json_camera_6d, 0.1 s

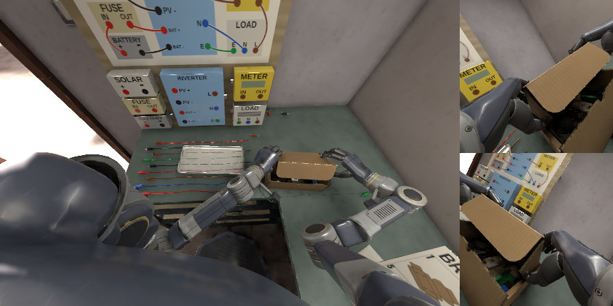R 403 47 639, -40 1 92, -33 -94 -13, 58, tips 17 12 125, 21 84 125, 4 86 125, -12 86 122, -27 86 110. L 190 35 648, 47 6 88, -42 89 16, 53, tips 14 -14 124, 21 -83 125, 4 -81 125, -12 -77 122, -27 -78 109. Base. Head 20 55. Camera 665, 0 -57 -82
{"right": {"position": [0.403, 0.047, 0.639], "rotation": [-0.856, 0.351, -0.379, -0.327, -0.936, -0.130], "gripper": 0.058, "thumb": [0.017, 0.012, 0.125], "index": [0.021, 0.084, 0.125], "middle": [0.004, 0.086, 0.125], "ring": [-0.012, 0.086, 0.122], "little": [-0.027, 0.086, 0.110]}, "left": {"position": [0.190, 0.035, 0.648], "rotation": [0.774, 0.445, -0.450, -0.420, 0.893, 0.161], "gripper": 0.053, "thumb": [0.014, -0.014, 0.124], "index": [0.021, -0.083, 0.125], "middle": [0.004, -0.081, 0.125], "ring": [-0.012, -0.077, 0.122], "little": [-0.027, -0.078, 0.109]}, "base": [0.000, 0.000, 0.000], "head": [0.357, 0.968]}

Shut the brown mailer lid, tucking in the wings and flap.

{"right": {"position": [0.418, 0.045, 0.631], "rotation": [-0.866, 0.339, -0.368, -0.320, -0.940, -0.116], "gripper": 0.058, "thumb": [0.015, 0.014, 0.125], "index": [0.021, 0.079, 0.125], "middle": [0.004, 0.080, 0.125], "ring": [-0.012, 0.080, 0.122], "little": [-0.028, 0.082, 0.109]}, "left": {"position": [0.191, 0.036, 0.649], "rotation": [0.775, 0.444, -0.449, -0.421, 0.893, 0.157], "gripper": 0.052, "thumb": [0.015, -0.013, 0.124], "index": [0.021, -0.081, 0.125], "middle": [0.004, -0.081, 0.125], "ring": [-0.012, -0.076, 0.122], "little": [-0.027, -0.078, 0.109]}, "base": [0.000, 0.000, 0.000], "head": [0.356, 0.968]}
